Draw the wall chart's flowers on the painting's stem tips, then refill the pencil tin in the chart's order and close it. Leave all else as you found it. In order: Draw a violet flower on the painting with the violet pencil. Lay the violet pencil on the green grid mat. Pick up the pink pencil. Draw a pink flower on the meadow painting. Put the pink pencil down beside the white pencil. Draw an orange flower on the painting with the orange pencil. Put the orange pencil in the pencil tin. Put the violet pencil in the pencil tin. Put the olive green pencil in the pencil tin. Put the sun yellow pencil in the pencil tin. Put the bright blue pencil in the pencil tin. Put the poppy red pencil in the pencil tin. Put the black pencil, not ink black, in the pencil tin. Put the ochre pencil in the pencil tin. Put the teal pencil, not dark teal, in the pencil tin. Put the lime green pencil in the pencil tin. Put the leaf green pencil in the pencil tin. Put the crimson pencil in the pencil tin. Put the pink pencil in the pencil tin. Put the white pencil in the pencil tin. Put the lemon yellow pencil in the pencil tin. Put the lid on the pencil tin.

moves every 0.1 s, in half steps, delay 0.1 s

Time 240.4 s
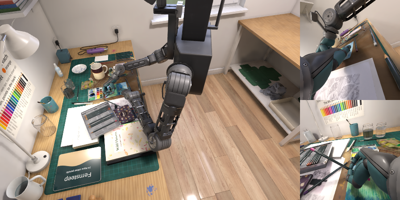C548 R412722464509571430401501488000t518537605i519553608m507545563r490543556e516688538 L446733465484596522555527421021t555396575i523366607m505353609r485364607e505697353

R496502503
R495500497
R499502492
R505502491
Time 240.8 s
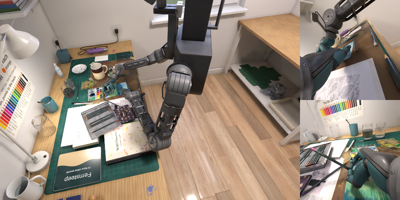C548 R411722464509571430401501488000t518537605i519553608m507545563r490543556e515688538 L446733465484596522555527421021t555396575i523366607m505353609r485364607e505697353

R509502495
R512502500
R507502507 L507524493
R499500508
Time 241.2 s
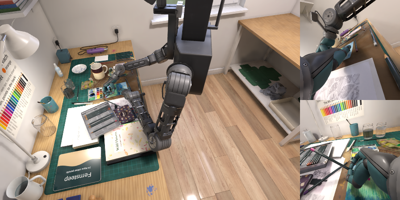C548 R412722464509571430401501488000t518537605i519553608m507545563r490543556e516688538 L446733465484596523555528421021t555396575i523366607m505353609r485364607e505697353

R494502503 L507526493
R495502495
R500502490 L509526491
R507500491
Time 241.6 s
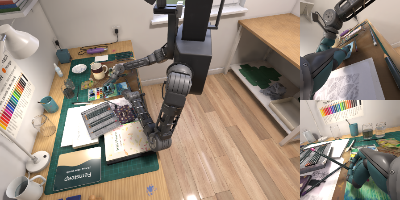C548 R411722464509571430401501488000t518537605i519553608m507545563r490543556e515688538 L446733465484596523555528421021t555396575i523366607m505353608r485364606e505697353

R511500494 L507524493
R512502502
R507502507
R499502508
